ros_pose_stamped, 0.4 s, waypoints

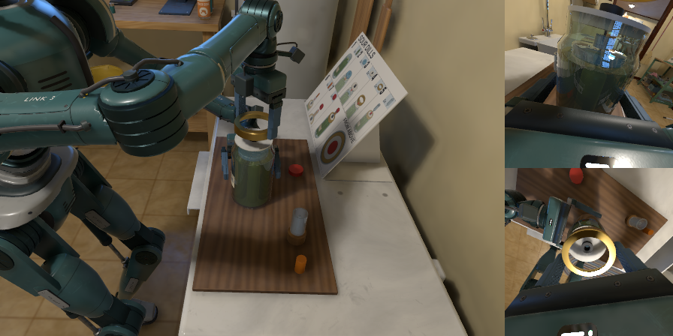R 486 1 225, 1 -1 -100, 68 -74 1, 89. L 483 -2 90, 11 -99 -9, -99 -11 1, 110. Base. Camera 483 -623 608, 0 78 -63, 100 3 4
right_pose: {position: {x: 0.4863, y: 0.0007, z: 0.2247}, orientation: {x: 0.931, y: 0.364, z: 0.001, w: 0.004}}
right_gripper: {position: 0.0891}
left_pose: {position: {x: 0.4830, y: -0.0016, z: 0.0899}, orientation: {x: 0.552, y: -0.491, z: 0.502, w: 0.450}}
left_gripper: {position: 0.1100}
base: {forward: 0.0000, left: 0.0000, turn_left: 0.000}

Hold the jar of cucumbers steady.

right_pose: {position: {x: 0.4862, y: 0.0009, z: 0.2248}, orientation: {x: 0.931, y: 0.364, z: 0.001, w: 0.004}}
right_gripper: {position: 0.0797}
left_pose: {position: {x: 0.4832, y: -0.0010, z: 0.0901}, orientation: {x: 0.553, y: -0.491, z: 0.502, w: 0.450}}
left_gripper: {position: 0.0700}
base: {forward: -0.0002, left: 0.0000, turn_left: 0.000}
